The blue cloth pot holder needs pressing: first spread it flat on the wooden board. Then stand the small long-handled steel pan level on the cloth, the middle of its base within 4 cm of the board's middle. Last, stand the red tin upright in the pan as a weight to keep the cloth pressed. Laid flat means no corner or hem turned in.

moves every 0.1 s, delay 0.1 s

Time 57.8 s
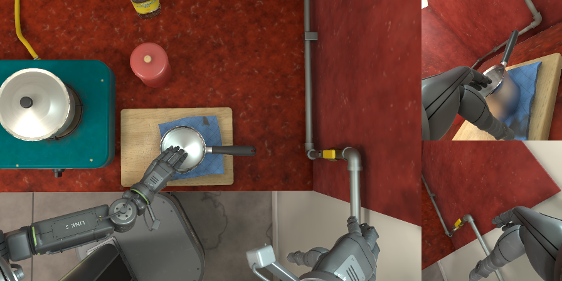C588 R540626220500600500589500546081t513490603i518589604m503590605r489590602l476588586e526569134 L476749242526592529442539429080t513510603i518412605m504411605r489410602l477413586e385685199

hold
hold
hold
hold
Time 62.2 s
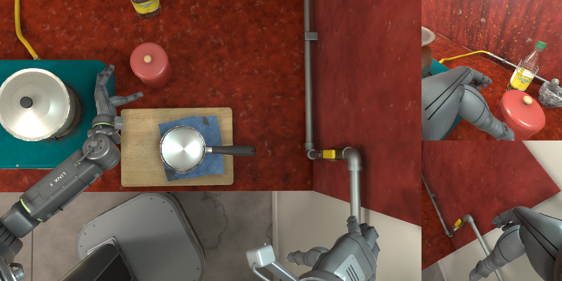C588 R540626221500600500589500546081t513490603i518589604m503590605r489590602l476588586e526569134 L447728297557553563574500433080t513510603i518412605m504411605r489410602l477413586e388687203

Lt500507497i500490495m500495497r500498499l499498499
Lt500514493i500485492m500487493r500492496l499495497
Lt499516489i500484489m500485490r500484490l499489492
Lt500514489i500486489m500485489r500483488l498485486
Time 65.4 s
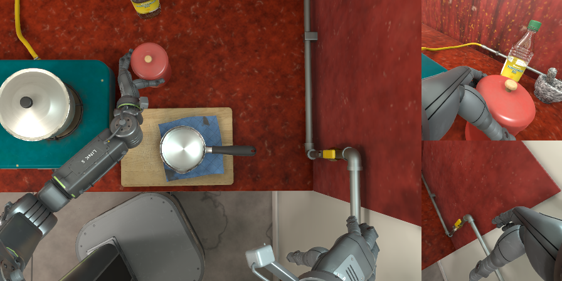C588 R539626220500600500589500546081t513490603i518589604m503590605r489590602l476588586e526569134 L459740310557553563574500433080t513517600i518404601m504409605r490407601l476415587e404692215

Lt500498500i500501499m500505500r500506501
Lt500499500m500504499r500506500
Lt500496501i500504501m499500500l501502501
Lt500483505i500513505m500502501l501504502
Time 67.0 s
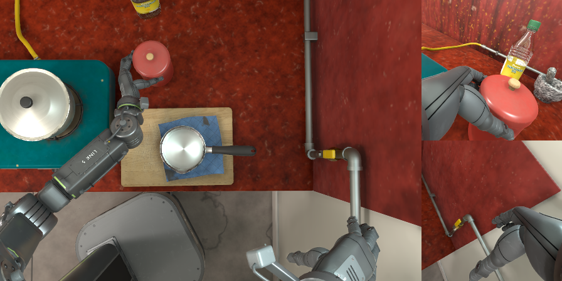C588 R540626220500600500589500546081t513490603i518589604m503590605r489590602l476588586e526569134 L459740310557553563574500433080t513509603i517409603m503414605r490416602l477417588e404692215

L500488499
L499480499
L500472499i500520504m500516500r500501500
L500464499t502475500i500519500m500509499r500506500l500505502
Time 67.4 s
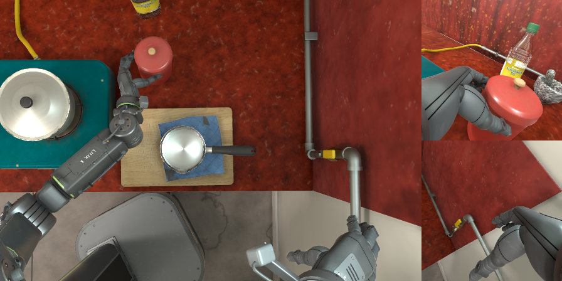C588 R539626221500600500589500546081t513490603i518589604m503590605r489590602l476588586e526569134 L459735310557553563574500433046t513484606i517426608m503425606r490417602l477417588e402692215

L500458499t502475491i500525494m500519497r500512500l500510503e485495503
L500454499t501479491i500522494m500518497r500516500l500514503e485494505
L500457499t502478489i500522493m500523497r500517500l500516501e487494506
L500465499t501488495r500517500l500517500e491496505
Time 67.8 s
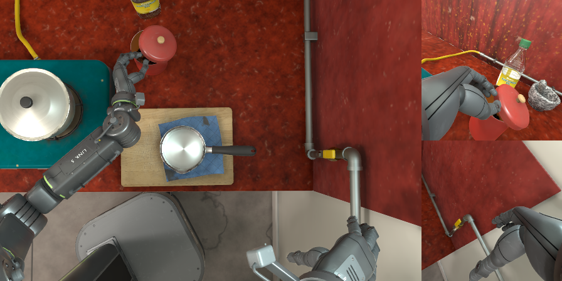C588 R540626221500600500589500546081t513490603i518589604m503590605r489590602l476588586e526569134 L459721310557554563574500433000t515459598i517452602m503447603r490433602l477432592e397690216

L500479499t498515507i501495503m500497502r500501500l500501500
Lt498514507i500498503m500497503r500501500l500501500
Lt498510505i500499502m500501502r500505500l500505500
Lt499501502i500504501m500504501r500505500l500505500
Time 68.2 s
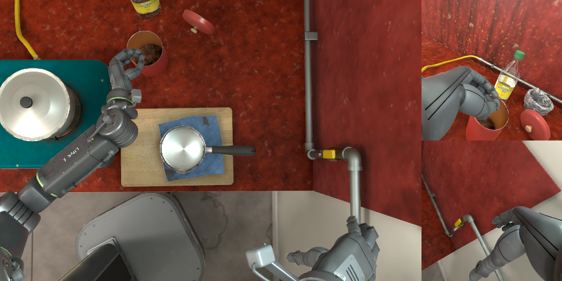C588 R540626221500600500589500546081t513490603i518589604m503590605r489590602l476588586e526569134 L459716310557554562574500433008t513470604i518449605m503448605r490438602l477437592e396689216

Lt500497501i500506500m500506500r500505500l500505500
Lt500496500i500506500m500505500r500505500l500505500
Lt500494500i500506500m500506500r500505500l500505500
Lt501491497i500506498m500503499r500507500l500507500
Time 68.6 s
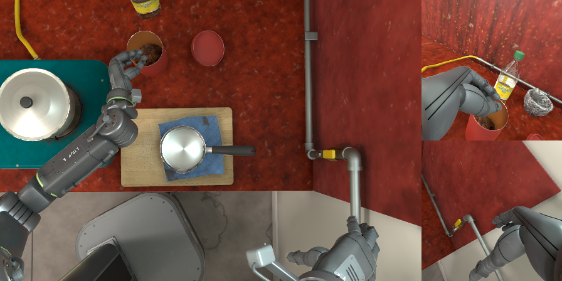C588 R540626221500600500589500546081t513490603i518589604m503590605r489590602l476588586e526569134 L459716310557553563574500433000t512466605i518456606m503456606r490447602l477446592e396689216

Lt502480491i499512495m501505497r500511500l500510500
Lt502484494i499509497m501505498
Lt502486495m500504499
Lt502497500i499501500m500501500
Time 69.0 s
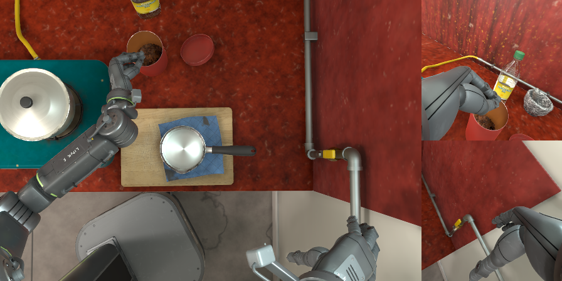C588 R540626221500600500589500546081t513490603i518589604m503590605r489590602l476588586e526569134 L459716310557553563574500433000t511463604i518459605m504458605r490457602l476456592e396689216

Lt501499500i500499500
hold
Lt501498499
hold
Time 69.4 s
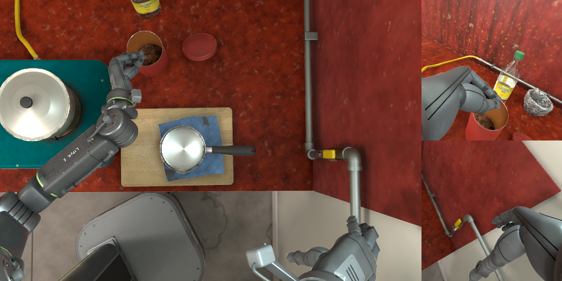C588 R540626221500600500589500546081t513490603i518589604m503590605r489590602l476588586e526569134 L459716310557553563574500433000t511465605i518458605m504458605r490458602l477456592e396689216

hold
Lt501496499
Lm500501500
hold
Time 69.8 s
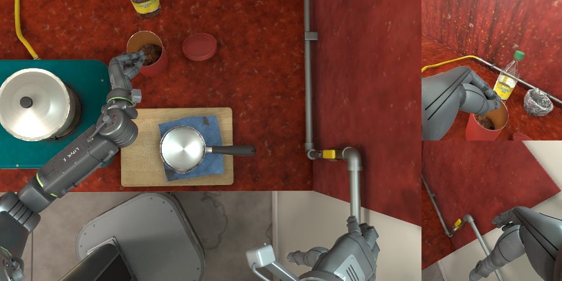C588 R540626221500600500589500546081t513490603i518589604m503590605r489590602l476588586e526569134 L459716310557553563574500433000t511465605i518459605m504458605r490458602l477456592e396689216

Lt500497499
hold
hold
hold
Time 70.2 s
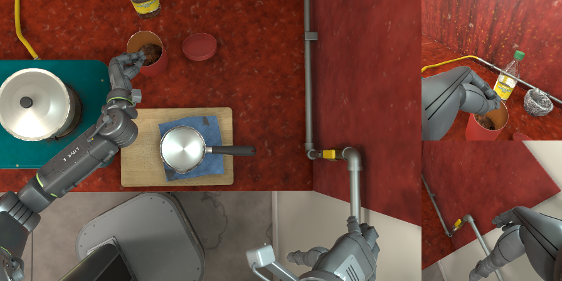C588 R540626221500600500589500546081t513490603i518589604m503590605r489590602l476588586e526569134 L459716310557553563574500433000t511465605i518459605m504458606r490458602l477456592e396689216

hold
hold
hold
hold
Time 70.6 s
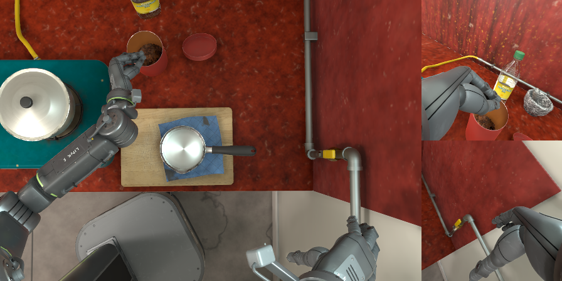C588 R540626221500600500589500546081t513490603i518589604m503590605r489590602l476588586e526569134 L459716310557553563574500433000t511465605i518459605m504458606r490458602l477456592e396689216

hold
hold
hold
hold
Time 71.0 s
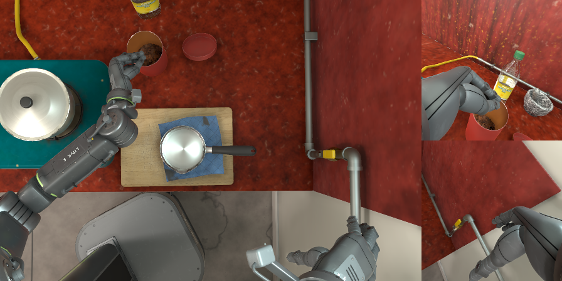C588 R540626221500600500589500546081t513490603i518589604m503590605r489590602l476588586e526569134 L459716310557553563574500433000t511465605i518459605m504458606r490458602l477456592e396689216

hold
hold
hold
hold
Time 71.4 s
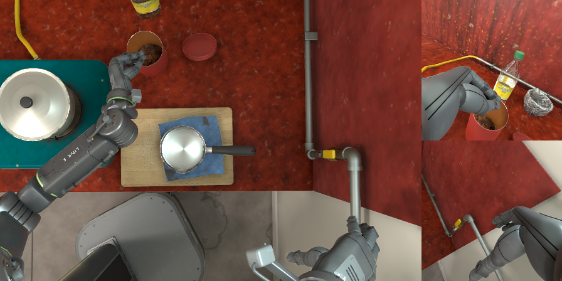C588 R540626221500600500589500546081t513490603i518589604m503590605r489590602l476588586e526569134 L459716310557553563574500433000t511465605i518459605m504458606r490458602l477456592e396689216

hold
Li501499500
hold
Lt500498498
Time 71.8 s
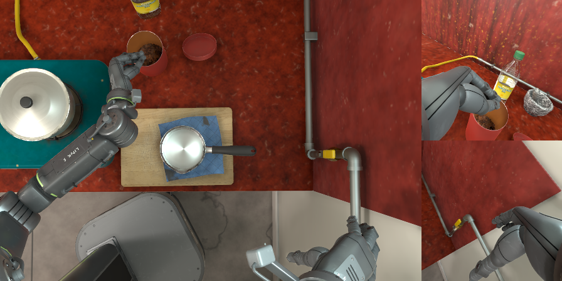C588 R540626221500600500589500546081t513490603i518589604m503590605r489590602l476588586e526569134 L459716310557553563574500433000t511465605i519459605m504458606r490458602l477456592e396689216

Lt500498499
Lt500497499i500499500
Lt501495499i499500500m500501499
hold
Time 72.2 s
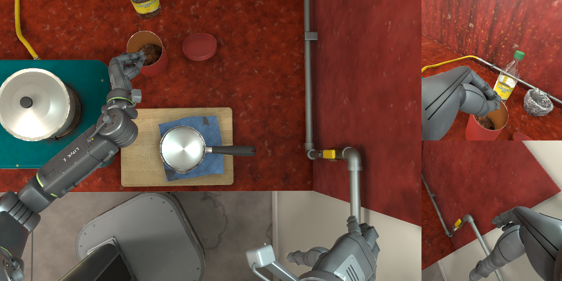C588 R540626221500600500589500546081t513490603i518589604m503590605r489590602l476588586e526569134 L459716310557553563574500433000t511465604i519459605m504458605r490458602l477456592e396689216

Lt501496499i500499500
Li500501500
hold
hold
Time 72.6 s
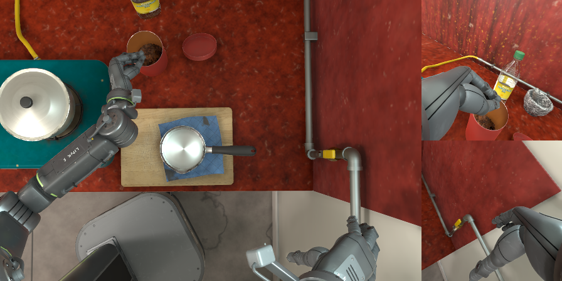C588 R540626221500600500589500546081t513490603i518589604m503590605r489590602l476588586e526569134 L459716310557553563574500433000t511465604i518458606m503458605r490458602l477456592e396689216

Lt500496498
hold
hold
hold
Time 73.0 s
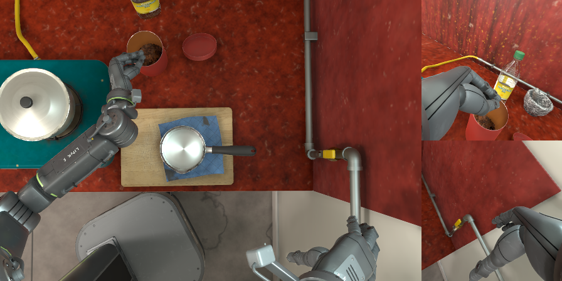C588 R540626221500600500589500546081t513490603i518589604m503590605r489590602l476588586e526569134 L459716310557553563574500433000t511464604i519457606m503458605r490458602l477456592e396689216

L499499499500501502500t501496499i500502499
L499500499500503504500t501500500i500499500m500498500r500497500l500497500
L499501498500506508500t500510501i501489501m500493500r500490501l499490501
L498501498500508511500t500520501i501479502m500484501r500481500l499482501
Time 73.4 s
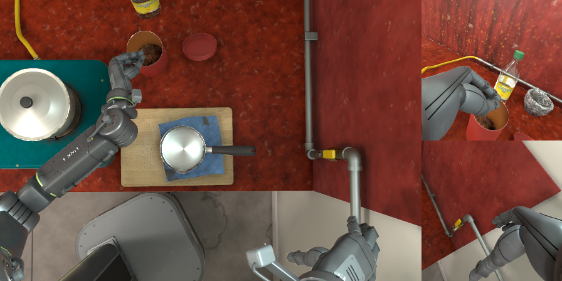C588 R540626221500600500589500546081t513490603i518589604m503590605r489590602l476588586e526569134 L459716310557555561573502431000t512465604i519456606m503457605r490456602l477455592e395689217

L498502498500511514500t500520501i500481500m500483501r500485500l499483500
L498502498501512517500i499487499m500488500r500492499l501489499
L498503498501513518500i499496498m500492499r500494500l501494499
L498503498501513518500e484486520
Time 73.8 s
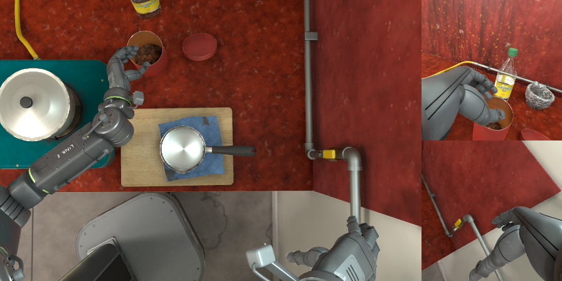C588 R540626221500600500589500546081t513490603i518589604m503590605r489590602l476588586e526569134 L458718309553565554561515422035t512485605i519436606m503439605r489440602l476436592e390686221

L498503499500513518500t501500500i499500500
L499503499500514518500i499500500
L499504499500514518500
L500504499501514519500
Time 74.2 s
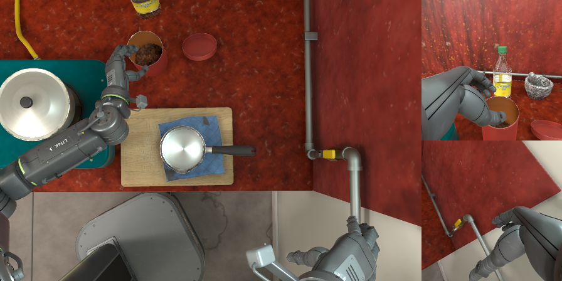C588 R540626221500600500589500546081t513490603i518589604m503590605r489590602l476588586e526569134 L458719309546576547543527414036t513485605i518436605m503436605r489436602l476434592e385681228

L500504499501513519500
L500503499500513518500
L500504499500513518500
L500504499500514518500e494482524
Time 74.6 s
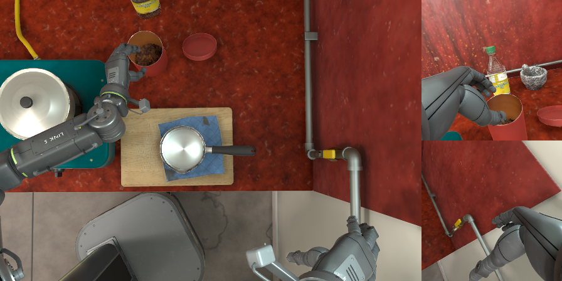C588 R540626221500600500589500546081t513490603i518589604m503590605r489590602l476588586e526569134 L458721309535584541523534409036t513485605i518436605m503436605r489436602l476434592e382676234

L501504499500514518500e496482524
L501504499500513519500e497482524
L501504499501513519500e499483523
L501504499501513518500
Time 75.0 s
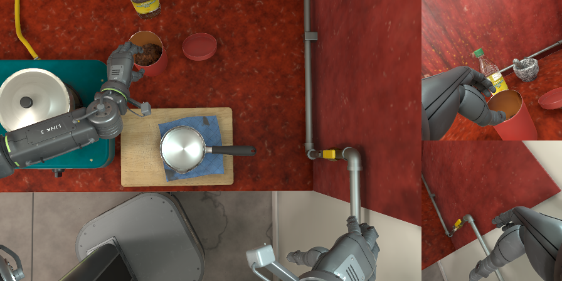C588 R540626221500600500589500546081t513490603i518589604m503590605r489590602l476588586e526569134 L458723309522590537501538407036t513485605i518436605m503436605r489436602l476434592e381670242

L501504499500513517500
L501504499500511515500
L500504499500509511500
L500505499500506507500
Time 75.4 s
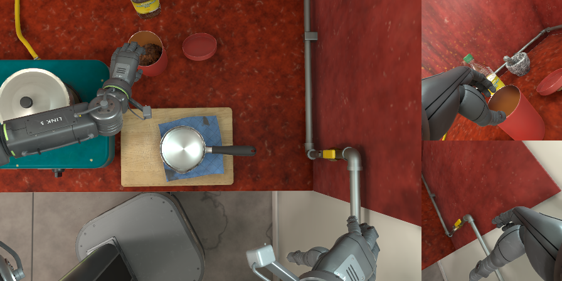C588 R540626221500600500589500546081t513490603i518589604m503590605r489590602l476588586e526569134 L458725309512593535484537408036t513485605i518436605m503436605r489436602l476434592e381666248

L500503499500503504500
hold
hold
hold
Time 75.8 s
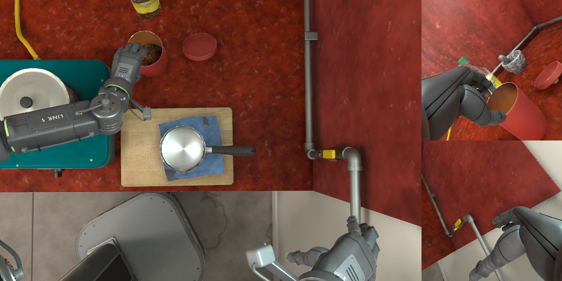C588 R540626221500600500589500546081t513490603i518589604m503590605r489590602l476588586e526569134 L458726309508593535478536409036t513485605i518436605m503436605r489436602l476434592e382665249

L500506498
L499513498
L499520498
L499523499
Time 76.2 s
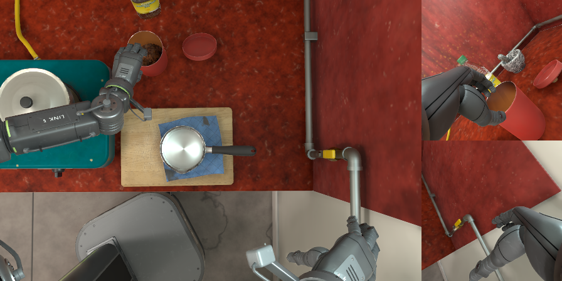C588 R540626221500600500589500546081t513490603i518589604m503590605r489590602l476588586e526569134 L458729309509593535479536409036t513485605i518436605m503436605r489436602l476434592e383668247

L500524499
L500523499e510512494
L500522498e510510495
L500519499
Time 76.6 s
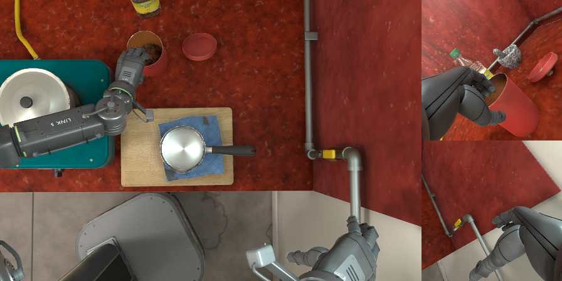C588 R540626221500600500589500546081t513490603i518589604m503590605r489590602l476588586e526569134 L458737309509593535479536409036t513485605i518436605m503436605r489436602l476434592e386672245

L500512498
hold
L499501499
hold
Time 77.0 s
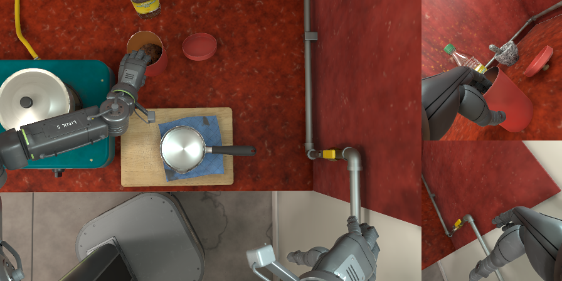C588 R540626221500600500589500546081t513490603i518589604m503590605r489590602l476588586e526569134 L458741309508593535478536409036t513485605i518436605m503436605r489436602l477434592e388673244

hold
hold
Lt500494500i500505500m500504500r500506500
hold
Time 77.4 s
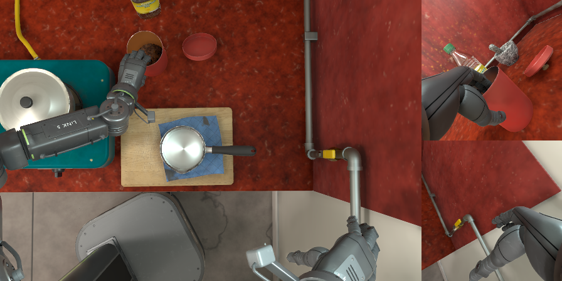C588 R540626221500600500589500546081t513490603i518589604m503590605r489590602l476588586e526569134 L457742309508593535478536409034t513484605i518437605m503437605r489437603l477434592e388673244

Lt500494500i500505500m500504500r500506500
Lt500494500i500505500m500504500r500506500
Lt500495500i500505500m500504500r500506500
Lt500495500i500505500m500504500r500506500
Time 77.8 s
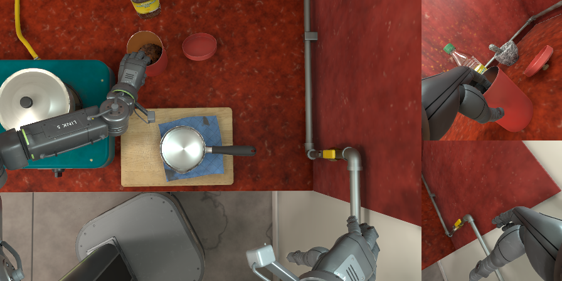C588 R540626221500600500589500546081t513490603i518589604m503590605r489590602l476588586e526569134 L457742309508593535478536409022t513477605i518443605m503442605r489445603l477434592e388673244

Lt500495500i500505500m500504500r500506500
Lt500495500i500505500m500504500r500506500
Lt500495500i500505500m500504501r500502499
Lt500494500i500506500m500504501
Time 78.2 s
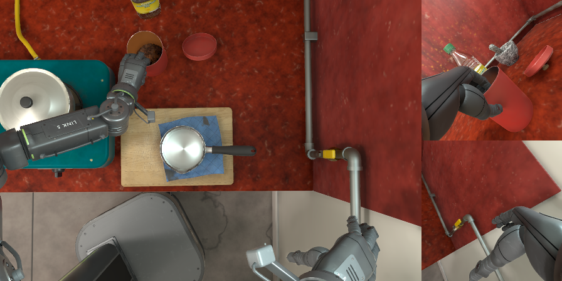C588 R540626221500600500589500546081t513490603i518589604m503590605r489590602l476588586e526569134 L457742309508593535478536409010t513471605i518449606m503447605r489450603l477434592e388673244

Lt500494500i500506500m500505500r500500499
Lt500494500i500506500m500506500
Lt500499499i500501499m500506499
Lm500506500
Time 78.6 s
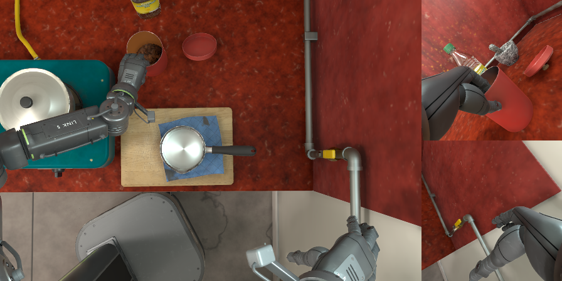C588 R540626220500600500589500546081t513490603i518589604m503590605r489590602l476588586e526569134 L457741309509593535479536409003t513469606i518452607m503453606r489450602l477434592e388673244

Lt501487496i500508498m500501499r500501500
Lt502476491i499514496m500504497r500503499l500501500
Lt504467484i498520492m501507495r501504498
Lt505464481i498521490r501505498l500502500
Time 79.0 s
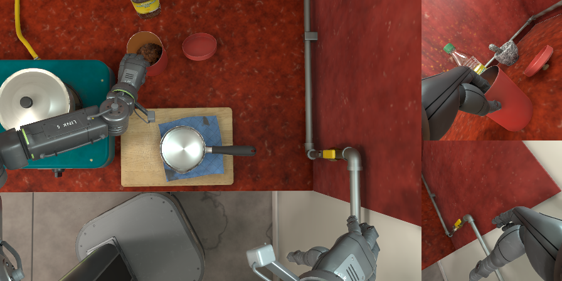C588 R540626220500600500589500546081t513490603i518589604m503590605r489590602l476588586e526569134 L457742309508594534479535409000t512467605i518455606m503456605r489451602l477434592e387673244

Lt505464480i498519491
Lr500504499l500502500
Ll500502500
hold
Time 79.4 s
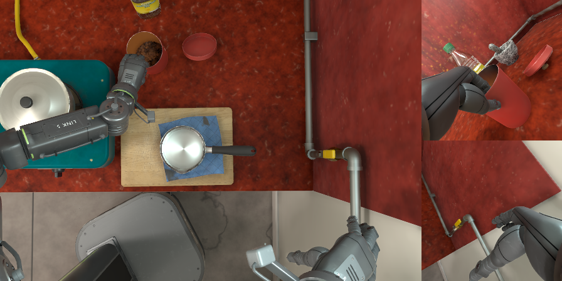C588 R540626221500600500589500546081t513490603i518589604m503590605r489590602l476588586e526569134 L457742309508594534478535409000t513466605i517455606m504455605r490451602l477436592e388673244

hold
hold
hold
hold
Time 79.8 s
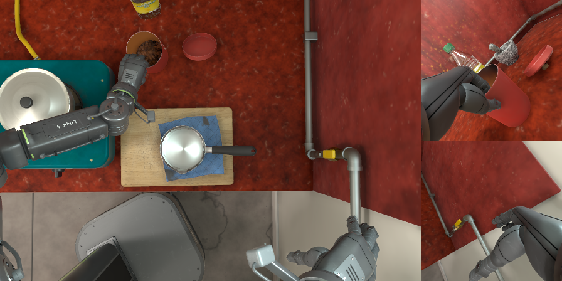C588 R540626221500600500589500546081t513490603i518589604m503590605r489590602l476588586e526569134 L457742309508594534478535409000t513466605i517455606m504455605r489451602l477437592e388673244

L500497498
L500494498t505466481r501505498l500502500
L500489499
L499484499
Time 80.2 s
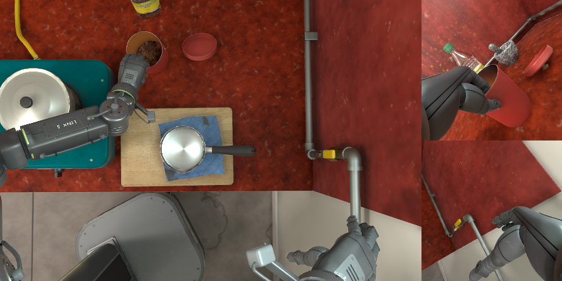C588 R540626221500600500589500546081t513490603i518589604m503590605r489590602l476588586e526569134 L458741309509594534479535409000t513466605i517455606m504455605r490452602l477438592e387673244

L499482499
L499480499
L500483499t504466481r500504499l500502500
L500488499
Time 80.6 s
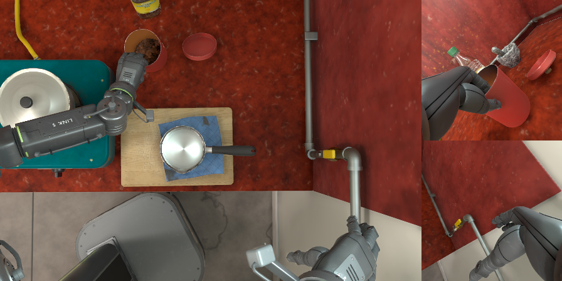C588 R540626221500600500589500546081t513490603i518589604m503590605r489590602l476588586e526569134 L457735309509594534479535409000t513466605i517455606m504455605r490452602l477439592e385670246

hold
hold
hold
hold
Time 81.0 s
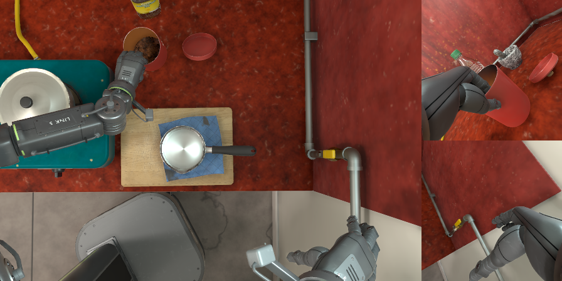C588 R540626221500600500589500546081t513490603i518589604m503590605r489590602l476588586e526569134 L457734309508594534479535409000t513466605i517455606m504456605r490452602l477440592e385670246

hold
hold
L501493493501501500500
L503488487501502500500
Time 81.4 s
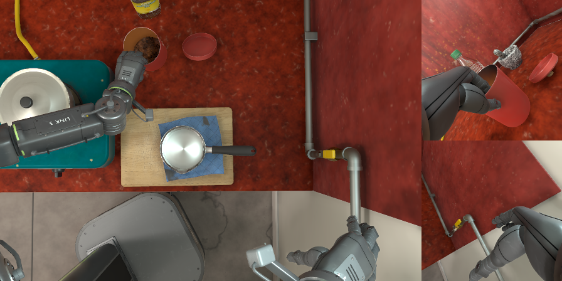C588 R540626221500600500589500546081t513490603i518589604m503590605r489590602l476588586e526569134 L458734309508594534478535409000t513466605i517455606m504456605r490452602l477440592e384670246

L507480478500504501500e492491504
L509474470499505501500e490487505
L511469465499506501500e490486506
L512468462499506501500r500505498l501501500
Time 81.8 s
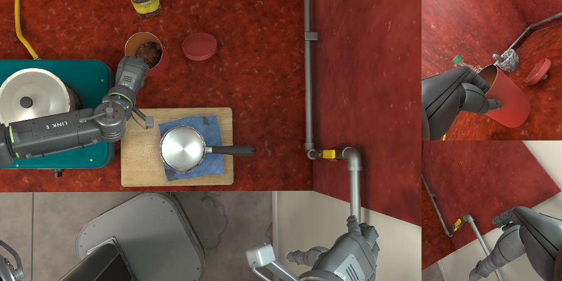C588 R540626221500600500589500546081t513490603i518589604m503590605r489590602l476588586e526569134 L460728302509594533474534410000t513466605i517455606m504456605r490452602l477440592e381666247

L513470459499506502500
L514473457499507502500
L514478455498507502500e499500499
L515483453498507501500e502504497
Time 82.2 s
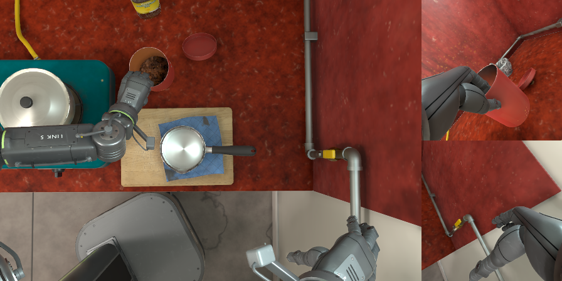C588 R540626221500600500589500546081t513490603i518589604m503590605r489590602l476588586e526569134 L464719289510595531467532411000t513466605i517455606m504456605r489453602l478441592e379664247

L515489451498507501500e505509494
L516493451498506501500e506519484
L516497450499506501500e507528471
L516499450499506501500e507534459
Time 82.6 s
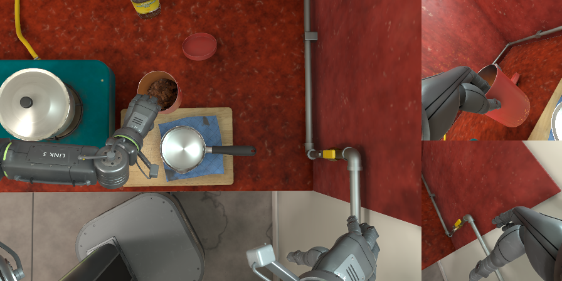C588 R540626221500600500589500546081t513490603i518589604m503590605r489590602l476588586e526569134 L470716271510596527459529413000t513466605i517455606m504456605r489453602l477441592e381669242

L516499450499506501500e509536450
L516499450499505501500e511535444
L516499451e513532439
L515500453500502500500e515528437
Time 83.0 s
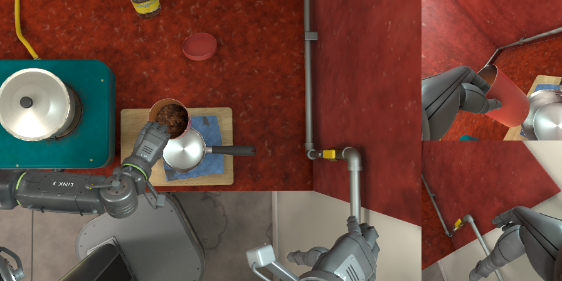C588 R540626221500600500589500546081t513490603i518589604m503590605r489590602l476588586e526569134 L476716254510596525454527415000t513466605i517455606m504456605r489453602l477441592e384681225

L513500461e514521441
L509500470e512514451
L505499482e507507468
L502499490
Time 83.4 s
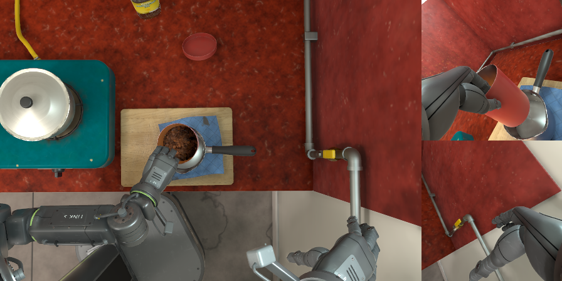C588 R540626220500600500589500546081t513490603i518589604m503590605r489590602l476588586e526569134 L479716244510596525453527416000t513466605i517455606m504456605r489453602l477441592e388687208

hold
hold
Lt503466481m499505497r501505498l500501500
hold
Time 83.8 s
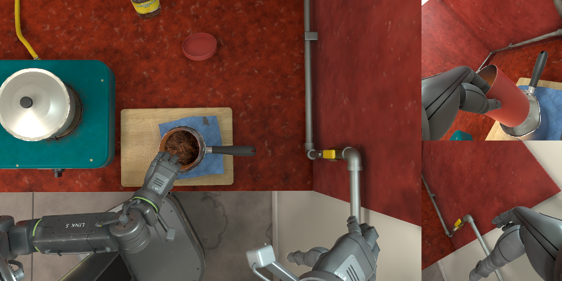C588 R540626221500600500589500546081t513490603i518589604m503590605r489590602l476588586e526569134 L480717243510596525453527416000t513466605i517455606m504456605r489453602l477441592e388687206

hold
hold
Lm501504498l500501500
L500499499
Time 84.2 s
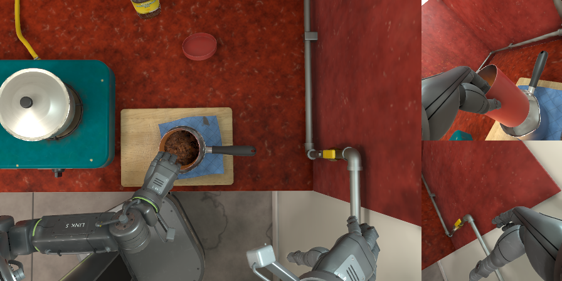C588 R540626220500600500589500546081t513490603i518589604m503590605r489590602l476588586e526569134 L480717243510596525453527416000t513466605i517455606m503456604r490453602l477442592e388687206

hold
hold
hold
L499505501498500499500e501500493
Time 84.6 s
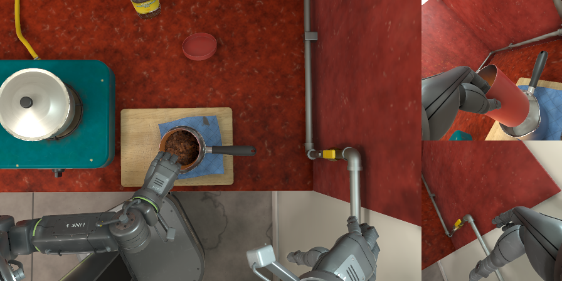C588 R540626220500600500589500546081t513490603i518589604m503590605r489590602l476588586e526569134 L480717243510596525453527416000t513466605i517455606m504455605r490453602l477442592e388687206

L499512503497500499500e501501488
L499521503e501501488
L499526501e501501491
L499529500500500500500e501500496
